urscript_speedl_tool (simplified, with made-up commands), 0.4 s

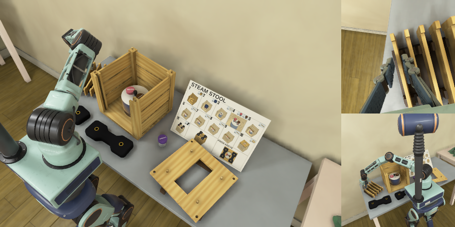R -436 1026 1178, 7 94 34, 98 0 -20, 21. Base. Camera 1116, 5 78 63, 100 -6 0

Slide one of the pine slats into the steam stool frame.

speedl(in_tool([-0.021, 0.001, 0.057, -0.01, 0.00, 0.02]), a=5)
rq_move(216)
set_base([0.000, 0.000, 0.000])
